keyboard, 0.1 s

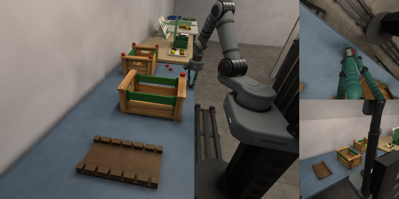R 327 564 1021, 0 100 1, 94 1 -35, 28. Base. Camera 1361, 2 56 83, 100 -3 0

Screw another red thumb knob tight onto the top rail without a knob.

> r8 x28
